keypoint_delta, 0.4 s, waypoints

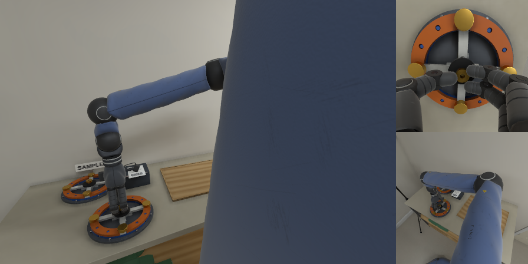R -292 440 567, 2 100 1, 40 0 -92, 13, tips 0 -19 158, 15 16 160, -15 15 160. Base. Camera 491, 0 26 97, 100 1 0

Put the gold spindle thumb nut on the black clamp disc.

R500500503519500484480500506t500507496i500492495m500494497 B500500500
